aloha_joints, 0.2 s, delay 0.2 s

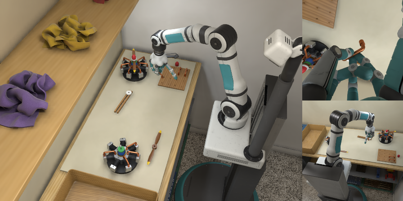R joints 26 17 104 -3 56 -79, 517 -239 238, 0 -5 -100, 58 81 -4, 6, tips 0 -9 146, 110 -36 130, 7 10 148, -7 10 148, 20 7 93. Torso joints 729. Base. Camera 172 1082 1487, 19 -64 -74, -96 -28 0
[0.462, 0.305, 1.823, -0.052, 0.986, -1.384, 0.04, 0.000, -0.009, 0.146, 0.110, -0.036, 0.130, 0.007, 0.010, 0.148, -0.007, 0.010, 0.148, 0.020, 0.007, 0.093, 0.729, 0.000, 0.000, 0.000]

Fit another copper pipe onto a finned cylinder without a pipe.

[0.255, 0.243, 1.906, -0.071, 0.973, -1.526, 0.00, 0.000, -0.002, 0.142, 0.111, -0.037, 0.129, 0.003, 0.004, 0.144, -0.003, 0.004, 0.144, 0.020, 0.007, 0.094, 0.729, 0.000, 0.000, 0.000]
